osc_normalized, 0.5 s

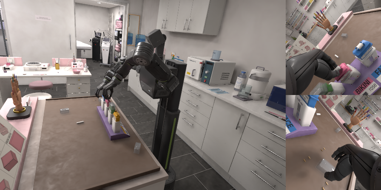R 401 -269 904, 0 0 -100, 95 30 0, 47, tips 12 10 104, 17 69 105, 3 69 105, -10 70 102, -23 71 92. L 421 27 1014, -1 8 -100, -100 9 1, 7, tips 13 -28 105, 17 -47 106, 3 -46 106, -11 -40 102, -23 -42 92. Base. Camera 681 1060 1452, -42 -84 -35, -90 41 10

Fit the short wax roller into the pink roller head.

[0.000, -0.001, 0.000, 0.000, 0.000, 0.000, -0.16, 0.000, 0.000, 0.000, 0.000, 0.000, 0.000, 0.000, 0.000, 0.000, 0.000, 0.000, 0.000, 0.000, 0.000, 0.000, 0.002, 0.012, -0.037, 0.000, 0.000, 0.000, 1.00, 0.000, 0.000, 0.000, 0.000, 0.000, 0.000, 0.000, 0.000, 0.000, 0.000, 0.000, 0.000, 0.000, 0.000, 0.000, 0.000, 0.000, 0.000]
